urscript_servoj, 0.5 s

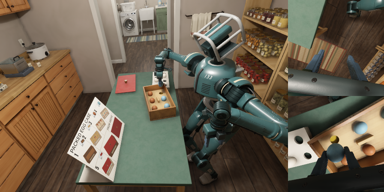R joints 82 78 -66 136 -80 103 -97, 302 -291 146, 1 -1 -100, 41 91 0, 41. L joints 121 93 -99 129 -77 108 -61, 290 380 179, 0 0 -100, -99 15 0, 60. Torso joints 374. Base. Camera 685 765 839, -17 -79 -58, -95 29 -10
servoj([1.4283, 1.3656, -1.1472, 2.3750, -1.3958, 1.7896, -1.7015]) # right
rq_move(159) # right
servoj([2.1205, 1.6230, -1.7282, 2.2452, -1.3376, 1.8909, -1.0623]) # left
rq_move(117) # left
set_torso([0.374])
set_base([0.000, 0.000, 0.0000])

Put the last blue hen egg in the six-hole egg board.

servoj([1.3549, 1.3998, -1.1880, 2.3986, -1.4825, 1.7116, -1.7250]) # right
rq_move(161) # right
